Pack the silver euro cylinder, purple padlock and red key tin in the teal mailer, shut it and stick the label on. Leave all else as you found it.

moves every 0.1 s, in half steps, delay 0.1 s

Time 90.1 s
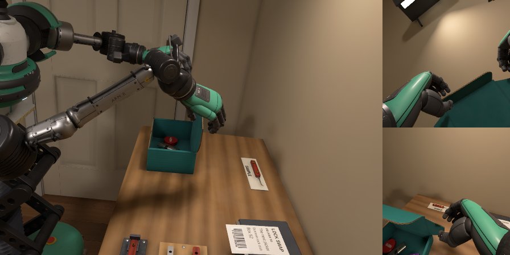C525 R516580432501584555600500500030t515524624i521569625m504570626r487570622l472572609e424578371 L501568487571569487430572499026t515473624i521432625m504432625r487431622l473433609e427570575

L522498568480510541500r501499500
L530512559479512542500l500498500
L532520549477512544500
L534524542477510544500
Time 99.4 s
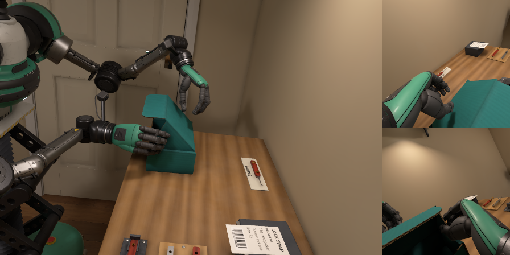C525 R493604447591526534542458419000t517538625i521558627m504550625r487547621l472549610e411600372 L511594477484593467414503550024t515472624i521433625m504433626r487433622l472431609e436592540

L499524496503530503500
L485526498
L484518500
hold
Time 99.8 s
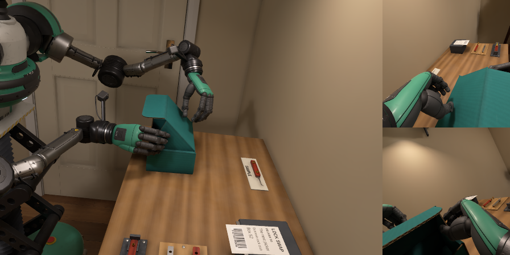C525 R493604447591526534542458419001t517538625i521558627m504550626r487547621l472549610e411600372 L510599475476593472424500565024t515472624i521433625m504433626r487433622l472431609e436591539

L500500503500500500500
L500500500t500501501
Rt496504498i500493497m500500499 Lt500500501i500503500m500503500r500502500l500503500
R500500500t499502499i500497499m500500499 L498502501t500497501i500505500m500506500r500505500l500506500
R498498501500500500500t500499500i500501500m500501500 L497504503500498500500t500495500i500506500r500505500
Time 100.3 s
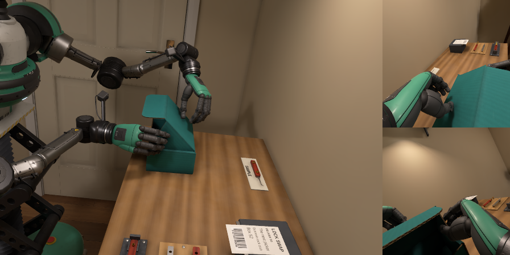C525 R493605447590526534542458420001t517538624i521558626m504550625r487547621l472549610e411600372 L509599476476593472424500565019t515471625i521436626m504436626r487435622l472434610e436591540

R498496501t500499500i500501500m500502501r500502500l500502500 L494504502t500495500i500506500m500506500r500505500l500506500
R497496500t499498500i500502500m500502501r500503500l500503500 L493504501t500496500i500506500m500506500r500505500l500506500
R482492497t500497500i500502500m500503500r500503500l500503500 L494506500t500497500i500506500m500506500r500505500l500506500
R462488496t500495500i500504500m500506500r500506500l500505500 L496506498t500497500i500506499m500506499r500505500l500506500
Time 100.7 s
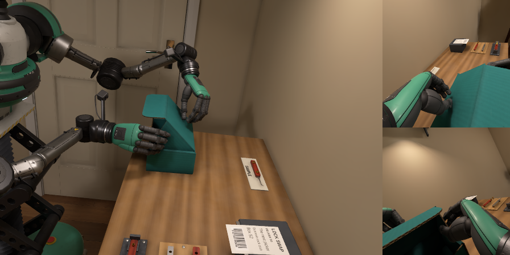C525 R491604447591526534542458419006t517536624i521561627m504552626r487550621l472552610e410600371 L509600476476593471424500565004t515463624i521444626m504444626r487442622l472442610e435592541

R445482495497504500500t499490500i500507499m500514500r500516501l499515500e489498491 L495504497t500497501i500506500m500506500r500505500l500505500
R438476496492510499500t498492500m500511500l500513500e496502498 L493504498i500504500m500504500r500505500
R442464503480520501500t498496500i500503499m500508500r500511500e510518523 L494506500t501497501r500504500
R448454513471530507500l501505500e519538555 Lt502497499i500504498m500502499
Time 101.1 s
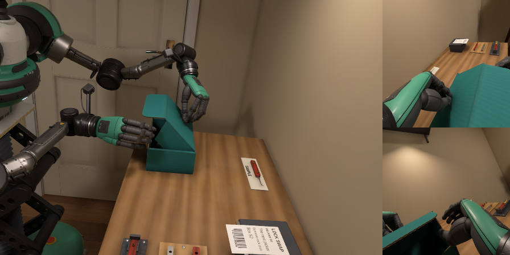C525 R479598446593528525536453420024t516527624i521567626m504565626r487565622l472566610e409601371 L508600476477593472424501565000t514458624i521448626m504449626r487448622l472447610e435593541

R459448526466530513500e524550580 Lt502494498i500506498
R465450536465526520500e525550592 Lt502490496i499508497m501504498
R476456542466516527500e523542594 Lt503485494i499510496m501505497
R488460547467504532500e515536593 L499502498t502489496i499508497m501504498
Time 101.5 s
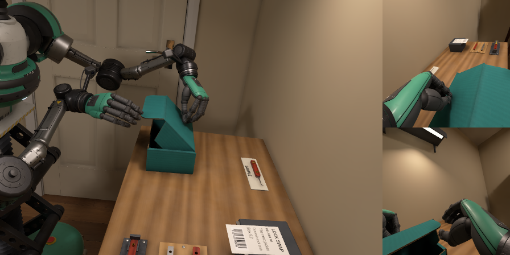C525 R471589452589545500531438428025t515527624i521567625m504567626r487567622l472569610e414611390 L508601476476593472424500565000t514456623i521449626m504450625r487449622l472447610e435593541

R503468546469492535500e506532583 Lt502497499i499504499m500501499
R517472541472484535500e510516566 Lt501500499i499502499
R526476536475478535500e523494544 L499500498i500503499
R529476533476474534500
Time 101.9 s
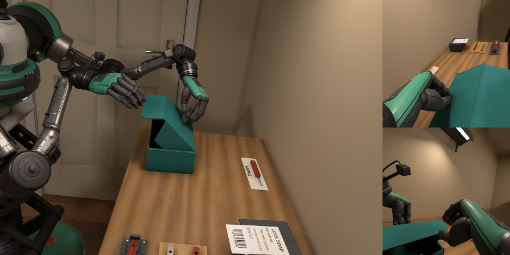C525 R473583461575566496554436446025t515527624i521567625m504567626r487567622l472569610e417614404 L508601476476593471424500565000t513458623i521450626m504449625r487449622l472447610e435593541

R530478532478470533500
R530478532480466528500
R531480529481464527500
R528482526481464527500
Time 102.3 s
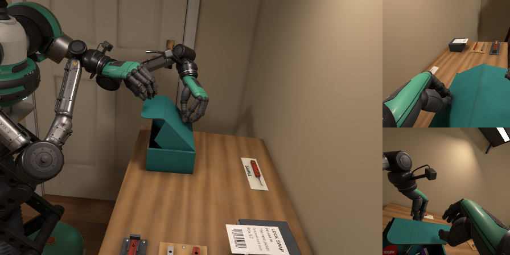C525 R479580468558581500578444471025t515527624i521567625m504567626r487567622l472569610e423609409 L508601476476593471424500565000t513458623i522450625m504450625r487449622l472447610e435593541

R525486523480464526500
R520494520482464521500 Li500500499
R515504514486470517500e515478484 Lt501499500
R507510508492480512500e515476471
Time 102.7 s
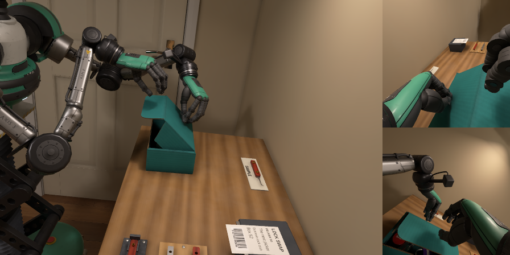C525 R483579472543590501590457499025t515527624i521567625m504567626r487567622l472569610e427605410 L508601476476593471424500565000t514458623i522450625m504450625r487449622l472447610e435593541

R503508500497490505500e509484476
Lt501499499i500499500
Lt501494497i500502499m500503499
Lt501492497
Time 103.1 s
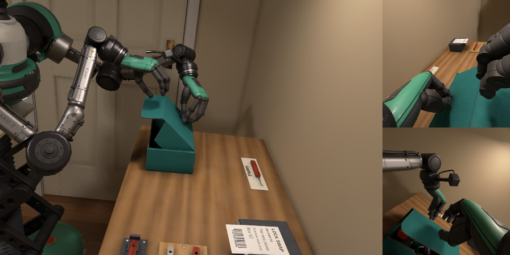C525 R483580472541591502591459504025t515527624i521567625m504567626r487567622l472569610e429603407 L507601476476593471424500565000t513458623i522452625m504451625r487449622l472447610e435594541

Lt501499500i500498500m500501500
hold
R494506500t500506500i500495500m500494500r500495500l500494500 L500502500
R484518500500500497500 L503504500t500499499i501498500
R476530500500498494500t500505500i500494500m500494499r500495500l500494499 L504508502t500497499i501499500
R473538500500498494500t500505500i500494500m500494499r500495500l500494499 L506510500t501495498i501500499m500502499
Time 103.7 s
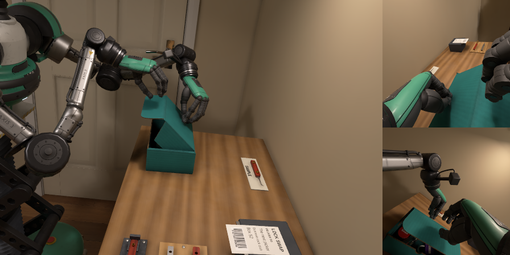C525 R481583472542591502590458504015t515532624i521562626m504561626r487563622l472563610e426605405 L508602476476593471424500565000t513459623i522451625m504450625r487449622l472447610e435593541

R480540499501500489500t500504500i500494500m500494500r500495500l500494500 L508510501t500497499i500499500m500501499
R496542498500500476500t500504500i500494500m500495500r500495500 L508512501t501492497i500502499m501503499
R508542501501500467500t500504500i500494500m500495500r500495500l500495500 L506512500t500498499i500499500m501501500
R517542501501500465500t500504500i500494500m500495500r500495500l500496500 L502508499500498500500t500501500i500497501
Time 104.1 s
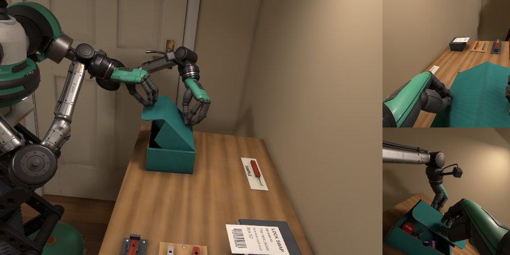C525 R479591472554584503584446504003t515537624i521555626m504555625r487557622l472557609e418611397 L510604476476593471424500565000t513457622i522452625m504450625r487449622l472447610e435593540

R520536501501500465500t500505500r500495500e469508458 L502508499t500499499i500498500m500501499
R521532500501500465500t500502499m500499499e473504463 L500508500t501492497i500502499m500503498
R521528500501500465500t501508497i499496498m500498499e475506471 L499508498t501488494i500505497m500504497
R521526500501500467500t501514495i499495497m500497498e480506480 Lt501488495i500504498m500504498
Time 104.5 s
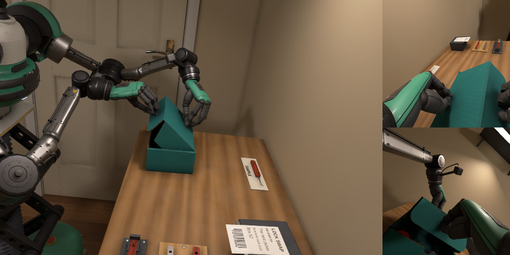C525 R483597472574567504567426503000t515539625i521549625m504550625r487551622l472553609e412612390 L510604476477593471423501564000t513457622i522452625m504450625r487449622l472447610e435593540

R518520500500500476500t502519493i499492496m500496498 Lt501492497i500501499m500503499
R513512499501500489500 L500504500t501496499i499499500m500502499
Ri499491497m501497499 Lt502489496i499503498m501504498
Lt503488496i498504498
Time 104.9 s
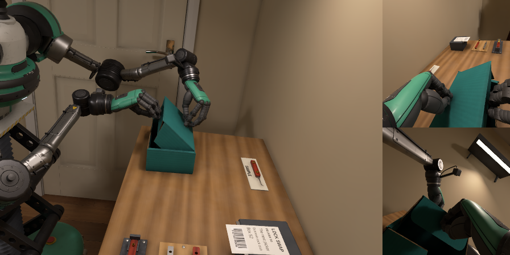C525 R485599472583556504555417503000t514543623i521550625m503549624r487551622l472553609e410613388 L510604476477593471423501564000t513456621i523452625m504450625r487449622l472447610e435594540

Li498505497
R504506499500502500500t502509497i500495498m500498499 L497500500500502500500t503488496
R499514498500504497500t501502499i500499499m499500500 L490492498t503488496
R496520501499504496500t501502499 L485484498500502500500t504488496i499506497
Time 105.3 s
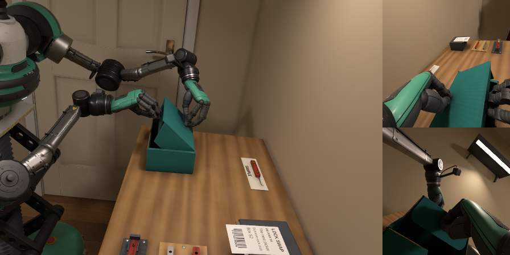C525 R485600472583555504555417502000t514542624i521550625m504549625r487551622l472553609e410614388 L509604476476593471424501564000t512455621i522452625m504449626r487449622l472447610e435594540

R496516501499502496500 L476482497500502500500
R497514500499500496500t501503499i500499500m501500500 L472484498
R496516498500500494500m501499500 L470488499t504487496
R496520498500500494500 L470494499
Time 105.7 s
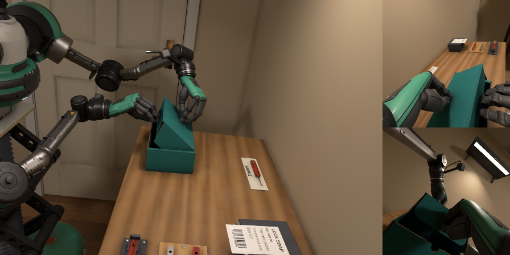C525 R483603473585552503552415502000t514541624i521551625m504550625r487551622l472553609e408615388 L504601476477593472424501565000t512454622i522452625m504448626r487449622l472447610e433595542

R496522498500502494500 L469498498502502499500
R496524498501502492500 L469504498503502495500t504493498i498504498m500505498
R494524500t501503499 L472510498505502490500t504495499i499503499
R496520498500500494500 L477514498505502490500t504497499i499503499m500505498
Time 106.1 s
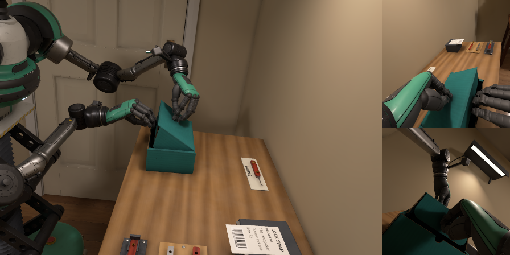C525 R482607472588547503547412502000t514541624i521550625m504549625r487551622l472553609e405616387 L498600476480594473425502566000t512453622i521451625m504447627r487449622l472447610e430599545

R500510500 Lt504496498m500505497
L494506500502500499500t504495498
Lt504491497i499507497m501506497
Ri501501500 Lt505488496i499509496m501507497
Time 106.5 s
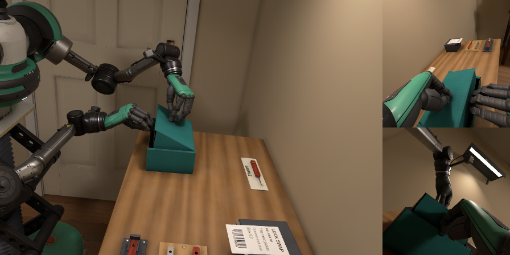C525 R481610472589546503546411502000t514540624i521549625m504549625r487551622l472553609e404616387 L496601476483595475425504566000t512453622i521450626m503448626r487449622l472447610e429600546

R493496498t501502499i501502501m500501500r500501500l500501500 L497506500503500500500t504490496i499508496m501506497
R473492497t500495500i501509502m500507501r500507500l499507500e496500493 L496512498503500497500t504497499i499503499m500505498
R461492486t500486500i501516502m500514501r500516501l500512500e489496481 L493514498505500493500
R464496462t500484500i500516500m500517500r500512500l500514500 L492516499505500493500t504495499
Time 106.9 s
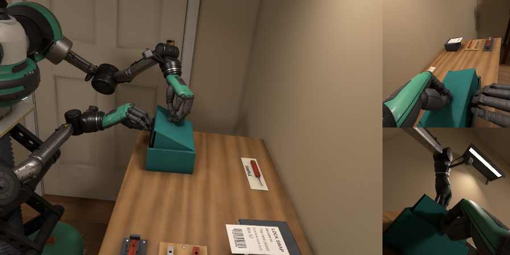C525 R477609472589546503546411501001t514538624i522554627m504554626r487555622l471557609e403616385 L496603475485596476425504566000t512454622i521451625m503448626r487449622l472447610e428601547

R476500433i499513499r500508499 L494514500505500493500t504491497i499506497m501505497
R491506407i499507498r500505499l501506500 L494518500505500493500t504492497
R503508394t500499500e462438408 L494518500506500492500
R516510391e466426413 L496516498506500492500t505488495i499509496m501507497
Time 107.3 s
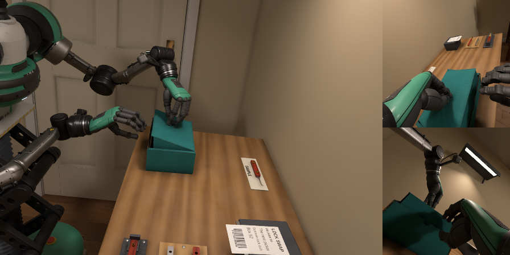C525 R473609456589546503546411502030t514524624i521569626m504568625r487568621l472570609e395607368 L495605475490597480425506566000t512453622i521450625m504447626r487449622l472447610e427603548

R526510393t501501501i500499500e467424425 L497516500505500493500
R536510395e469426440 L497516500503500495500
R544510398e474430451 L498514501503500495500
R549510398 L500512500503500495500
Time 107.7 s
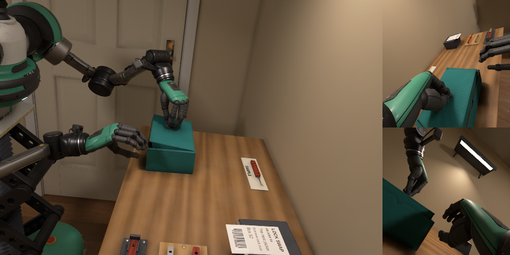C525 R479612433589546504545411502029t515525624i521568625m504568625r487569621l473571609e389591354 L494608475495598483426508566000t512452622i521450625m504448626r487449622l472447610e425604549

R552508401 L500514500503500495500
R556506403 L500514500505500496500t504496499i499505498m500505498
R559504406498502504500 L501512502503500497500t503503501i500501500m500502500
R562500406499500508500 L501512502503500497500t502503500m500502499
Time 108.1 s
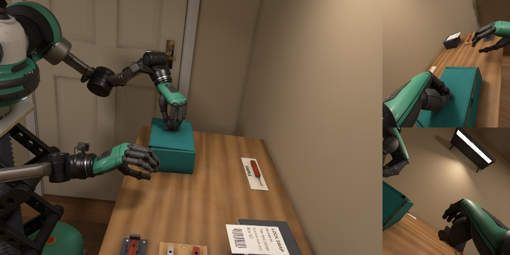C525 R491613412589546503546411502028t515525625i521568625m504568625r487569621l473571609e385581349 L494609475499599485426509567000t512453622i521450625m504448626r487449622l472447610e424605550

R562498406499500511500 L501512502503500497500
R562498406499498514500
R563498408499498514500 Li500501500m500501500
R566494408499500511500 L503504503500500500500
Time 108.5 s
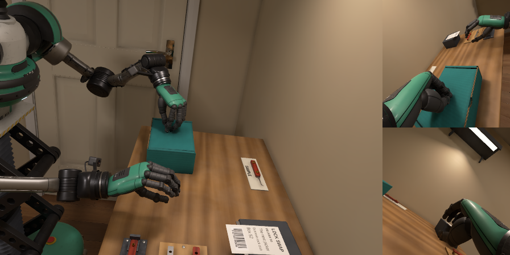C525 R504614392584553504553416503028t515525625i521568625m504568625r487569621l473571609e385576348 L494610475501599486426510567000t512455622i522450626m504448625r487449622l472447610e424605550

R566496411499500508500
R564496412e525510507 Li500501500
R556498422e526510509
R544498441e525514510 Lt501501500
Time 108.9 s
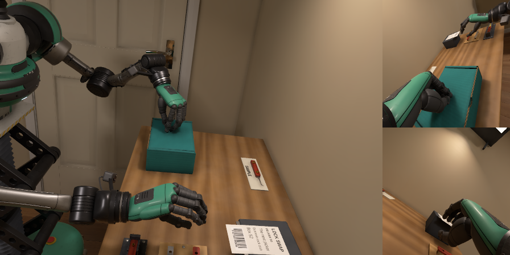C525 R518613373582557505557418503028t515525625i521568625m504568625r487569621l473571609e389577349 L494610475501599486427510567000t513456622i522450626m504449625r487449622l472447610e424605550

R528498462500502500500
R512500484
Li501499500
hold
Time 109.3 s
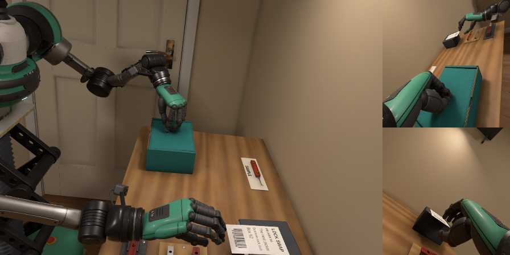C525 R523613366582558504558418503028t515525625i521568625m504568625r487569621l473571609e391579350 L494611475501599486427510567000t512457622i522451625m504449625r487449622l472447610e424605550

hold
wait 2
R500498503
Lt501500500
R501498502
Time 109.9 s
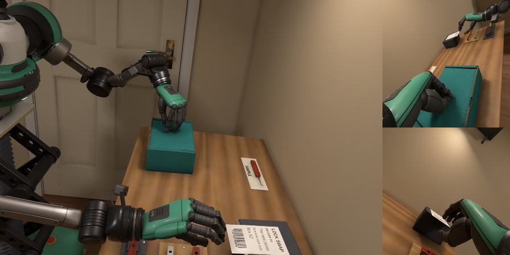C525 R523613366582558504557418503028t515525625i521568625m504568625r487569621l473571609e391579350 L494611475501599486427510567000t512457622i522452625m504449625r487449622l472447610e424605550

Li501497501m500501500
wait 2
L501506502
hold
L501508502
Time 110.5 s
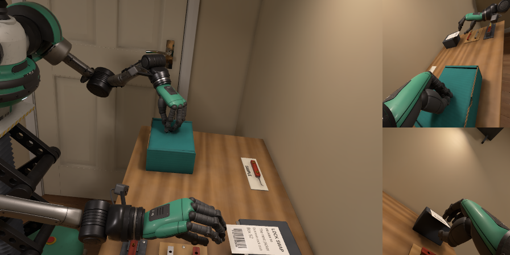C525 R523613366582558504557418503028t515525625i521568625m504568625r487569621l473571609e391579350 L494611475501599486427510567000t513457622i523451625m503449625r487449622l472447610e424605550

L501510504
L501512504m500501500
L501500502
hold
Li500499500
